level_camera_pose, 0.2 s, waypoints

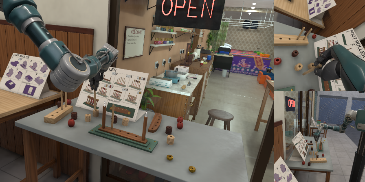R -192 303 1030, 0 100 2, -58 -2 81, 1, tips 15 38 124, 24 54 126, 6 53 125, -10 40 60, -21 40 54. Base. Camera 504, 3 28 96, 100 -9 0
R452576507500600502442498581001t500500500i500500500m500500500r500500500l500500500 B500500500

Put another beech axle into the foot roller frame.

R469578503501600502458499591000t501504498i499497499m500498499r500501499l501500500
